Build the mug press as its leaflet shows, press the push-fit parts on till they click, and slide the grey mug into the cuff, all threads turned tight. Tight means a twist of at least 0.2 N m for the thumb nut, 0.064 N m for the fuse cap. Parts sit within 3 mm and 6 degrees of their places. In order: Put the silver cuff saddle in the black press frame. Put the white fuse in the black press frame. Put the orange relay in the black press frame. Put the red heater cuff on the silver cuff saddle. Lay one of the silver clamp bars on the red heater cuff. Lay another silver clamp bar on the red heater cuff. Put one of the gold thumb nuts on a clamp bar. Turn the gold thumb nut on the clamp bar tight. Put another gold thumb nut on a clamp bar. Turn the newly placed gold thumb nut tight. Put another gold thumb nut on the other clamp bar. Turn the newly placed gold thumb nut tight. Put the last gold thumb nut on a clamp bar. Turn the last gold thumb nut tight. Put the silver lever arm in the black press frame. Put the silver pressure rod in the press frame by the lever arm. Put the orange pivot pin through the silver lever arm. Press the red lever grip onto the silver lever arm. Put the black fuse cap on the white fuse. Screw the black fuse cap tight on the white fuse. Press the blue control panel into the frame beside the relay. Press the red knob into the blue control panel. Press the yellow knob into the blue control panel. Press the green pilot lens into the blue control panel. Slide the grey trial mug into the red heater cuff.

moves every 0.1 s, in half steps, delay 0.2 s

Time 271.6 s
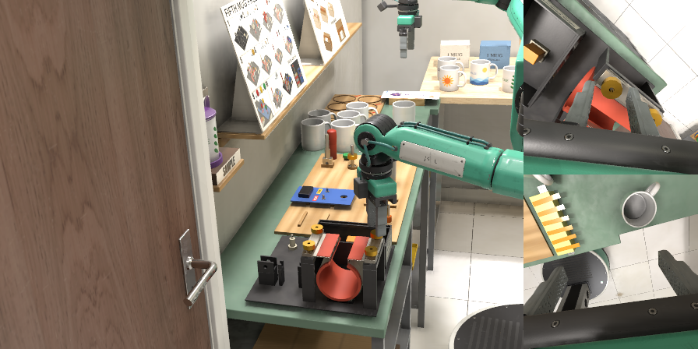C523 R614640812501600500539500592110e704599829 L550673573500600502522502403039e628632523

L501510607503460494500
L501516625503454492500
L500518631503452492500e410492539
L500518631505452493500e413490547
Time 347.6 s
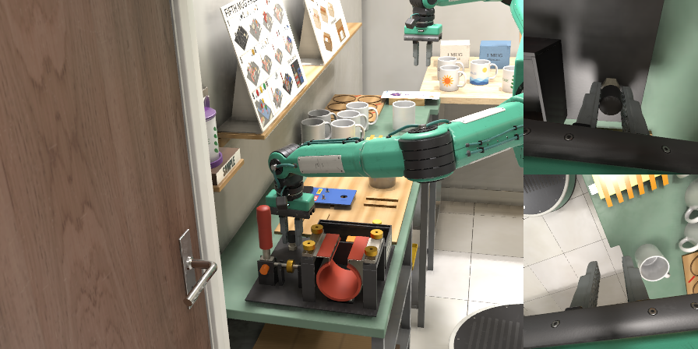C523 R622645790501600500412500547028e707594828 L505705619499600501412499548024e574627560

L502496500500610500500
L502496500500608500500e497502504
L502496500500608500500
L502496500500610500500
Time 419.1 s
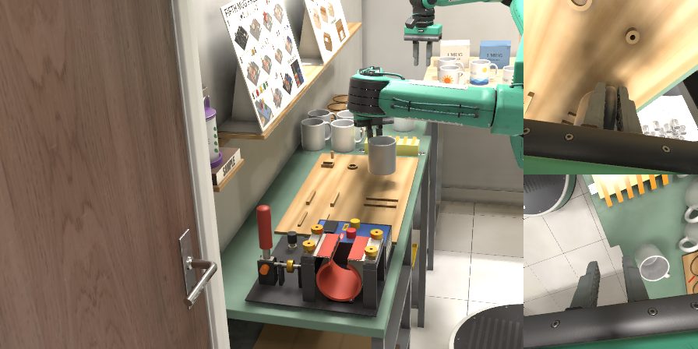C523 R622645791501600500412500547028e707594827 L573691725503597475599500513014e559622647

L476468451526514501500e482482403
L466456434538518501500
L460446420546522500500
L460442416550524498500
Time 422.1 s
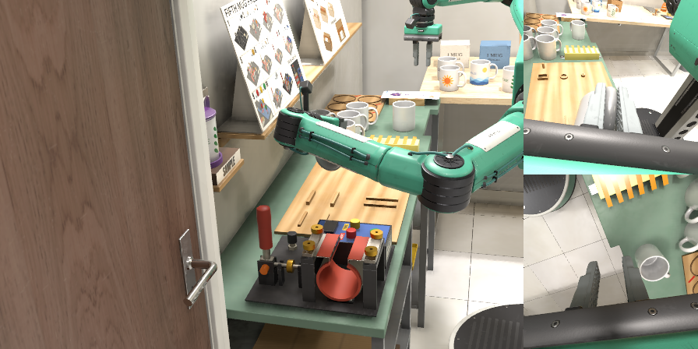C523 R622645791501600500412500547028e707594827 L540639650558525577580501440014e581639551

B500503502
B500512509
B499524518
B498537528
B498549537
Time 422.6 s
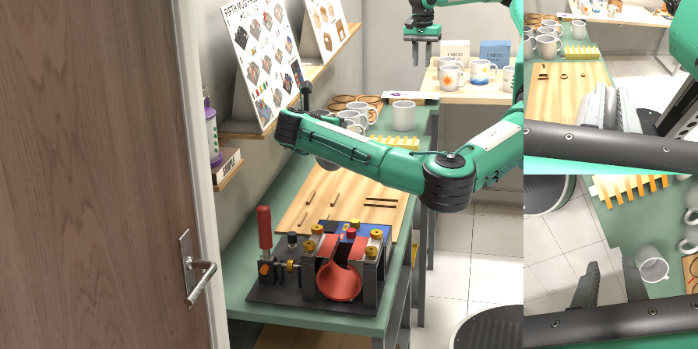C523 R620645789500600500411500546028e705594826 L540639648558525578580501440014e582639548

B497558544
B496564548
B496566550
B496565550
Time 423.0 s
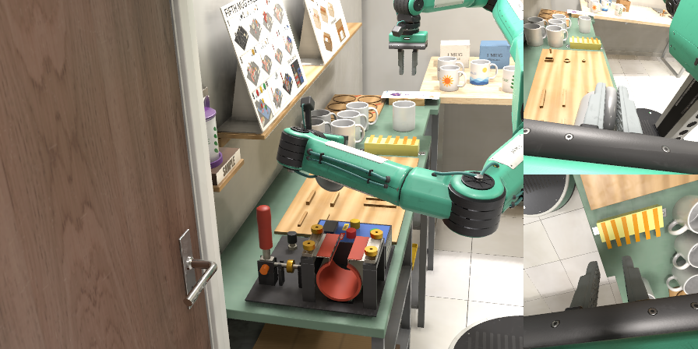C523 R602645762501600500407500537028e683594808 L537639614549525583586501449014e589639520

B496563549
B497557544
B498549537
B499538529
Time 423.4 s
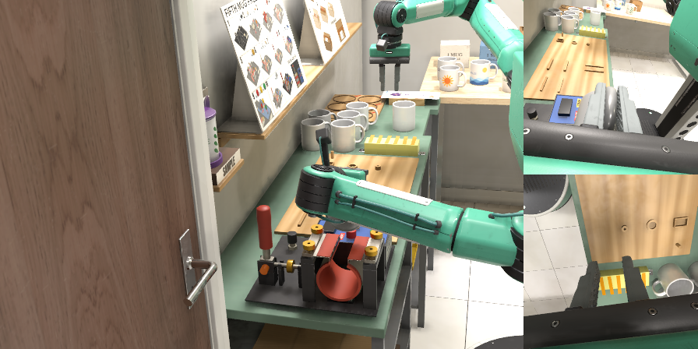C523 R582645722501600501403500523028e655594780 L538639566537525589592501462014e603639481

B499525520
B500511509
hold
hold
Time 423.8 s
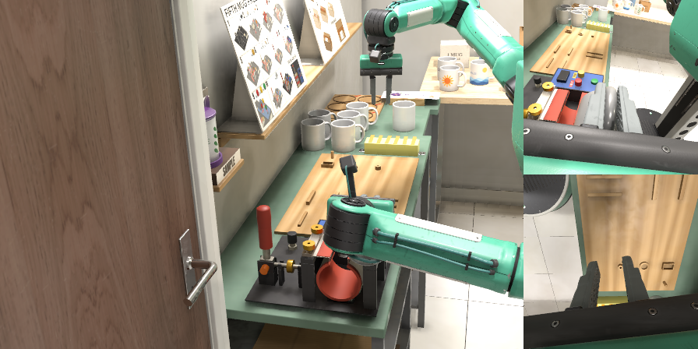C523 R572645696501600501401500514028e640595760 L542639537529525592595501470014e614639458

hold
hold
hold
hold
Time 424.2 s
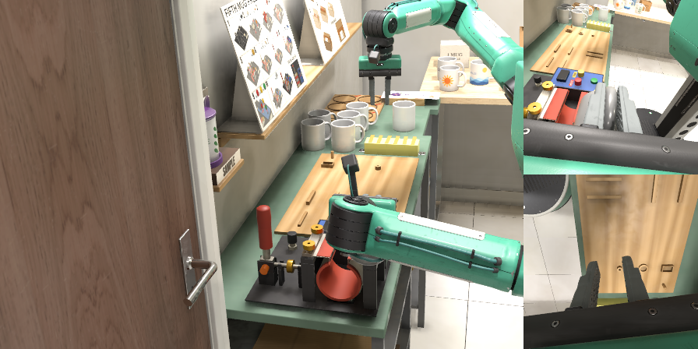C523 R572645697501600500401500514028e640594759 L542639537529525592595501470014e614639457

hold
L497510505
L488528506
L475554509
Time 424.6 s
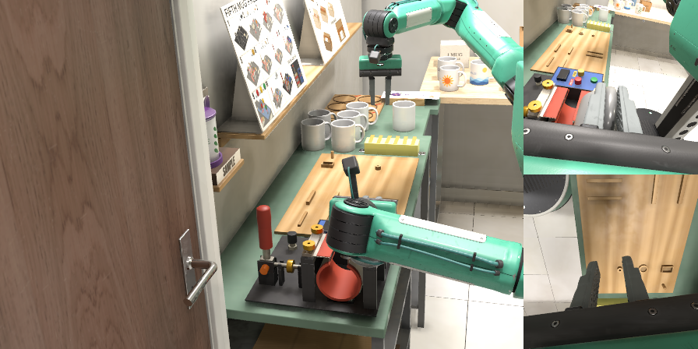C523 R572645696500600501401500514028e640594759 L543639536529525592595501470014e615639457

L464574512
L460588516e460550530
L457592517e461566536
L457594517
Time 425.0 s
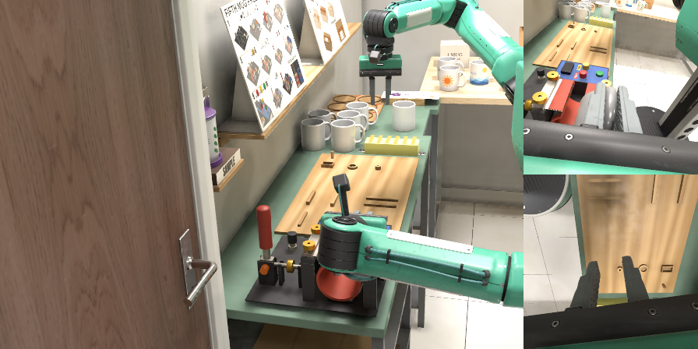C523 R572645696500600501401500514028e640594759 L537650538529525592595501470014e610643460

L459592517
L467578521
L476560523e474542535
L489532520498498500500e485530523
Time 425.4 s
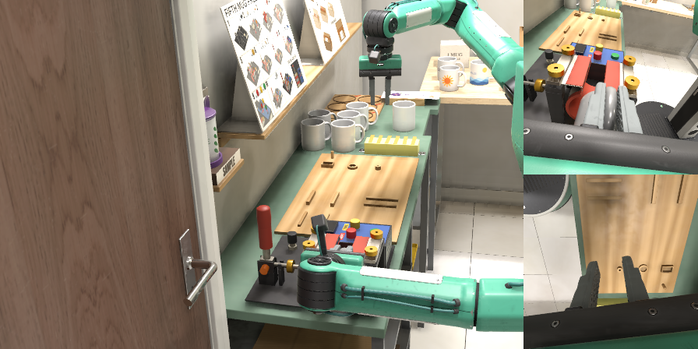C523 R572645696500600501401500514028e640594759 L528669541529525592595501470014e603655467

L499512514
L503498507
hold
hold
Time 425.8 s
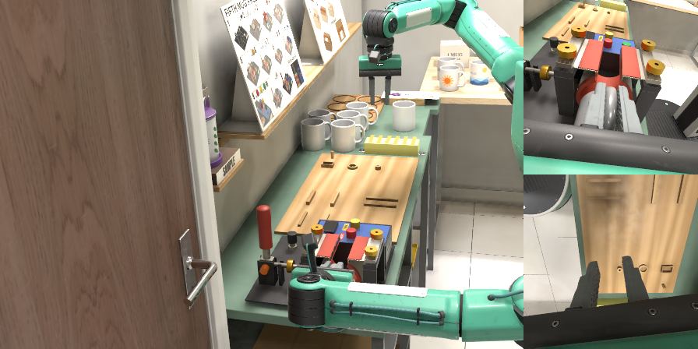C523 R572645696500600501401500514028e640594759 L524678545528526592596500471014e600661472

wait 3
L503496497
hold
L502496498
hold
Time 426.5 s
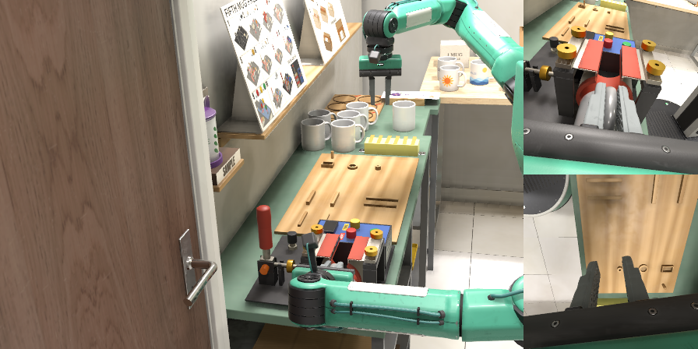C523 R572645696500600501401500514028e640594759 L524678545528526592596500471014e600661472

hold
L501494504502502500500
L500490508
L502490509
L504494509
L506498510
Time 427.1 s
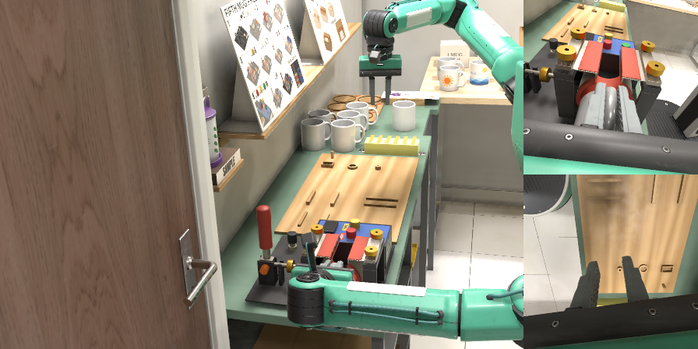C523 R572645696500600501401500514028e640594759 L524678546529525592595500470014e599661472

L506498512
L504496509
hold
hold
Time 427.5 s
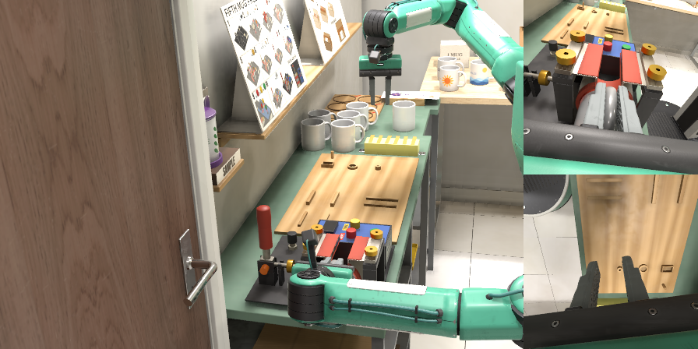C523 R572645696500600501401500514028e640594759 L525678548529525592595500470014e599661472

hold
L506496510
L510496521
L512496529
L513496534
